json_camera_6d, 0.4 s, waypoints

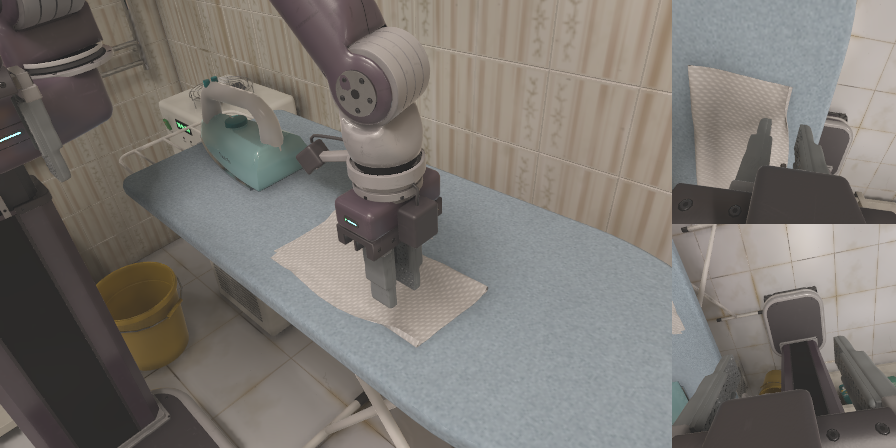R -285 -28 438, 11 80 58, -73 47 -50, 94. L 62 62 552, 12 80 58, -74 47 -49, 25. Camera 1336, -11 -80 -59
{"right": {"position": [-0.285, -0.028, 0.438], "rotation": [0.677, 0.368, -0.638, -0.728, 0.467, -0.503], "gripper": 0.094}, "left": {"position": [0.062, 0.062, 0.552], "rotation": [0.660, 0.369, -0.654, -0.740, 0.465, -0.485], "gripper": 0.025}}

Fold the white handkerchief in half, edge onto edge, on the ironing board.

{"right": {"position": [-0.285, -0.028, 0.439], "rotation": [0.677, 0.368, -0.638, -0.728, 0.468, -0.502], "gripper": 0.094}, "left": {"position": [0.025, 0.007, 0.537], "rotation": [0.661, 0.374, -0.650, -0.741, 0.464, -0.486], "gripper": 0.025}}
